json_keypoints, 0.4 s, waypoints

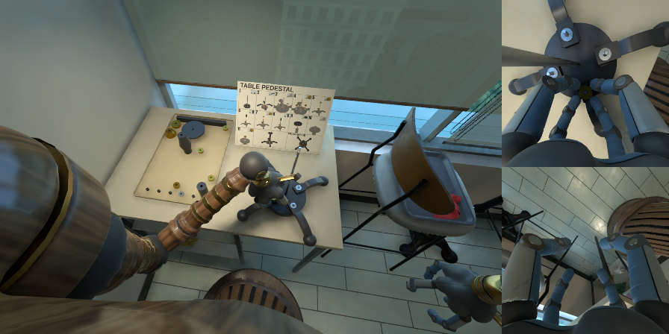R 304 -500 933, 0 0 -100, 0 100 0, 80, tips 0 -50 179, 50 0 179, 0 50 179, -50 0 179. L 474 51 933, 20 -23 -95, -39 -91 13, 34, tips 0 27 179, 26 0 179, 0 -26 179, -27 0 179. Base. Camera 100 18 1702, 52 17 -84, 31 -95 0
{"right": {"points": [303.9, -500.4, 1053.1, 303.6, -550.0, 933.1, 303.7, -450.4, 933.2], "thumb": [0.0, -49.7, 179.2], "index": [49.5, 0.0, 179.1], "middle": [0.0, 49.5, 179.1], "ring": [-49.5, 0.0, 179.1]}, "left": {"points": [449.8, 77.9, 1047.3, 463.7, 26.4, 936.4, 484.7, 75.2, 929.4], "thumb": [0.0, 26.7, 179.0], "index": [26.4, -0.2, 178.7], "middle": [0.4, -26.5, 179.2], "ring": [-26.6, -0.4, 178.7]}, "base": [0.0, 0.0, 0.000]}

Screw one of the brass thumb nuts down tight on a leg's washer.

{"right": {"points": [303.8, -500.1, 1053.2, 303.6, -549.6, 933.1, 303.7, -450.2, 933.3], "thumb": [0.0, -49.6, 179.2], "index": [49.6, 0.0, 179.2], "middle": [0.0, 49.6, 179.2], "ring": [-49.6, 0.0, 179.2]}, "left": {"points": [449.4, 77.6, 1046.1, 464.5, 29.3, 934.7, 483.5, 72.3, 928.7], "thumb": [0.0, 23.2, 179.0], "index": [22.9, -0.2, 178.7], "middle": [0.4, -22.0, 179.2], "ring": [-23.1, -0.3, 178.7]}, "base": [0.3, -0.1, 0.000]}
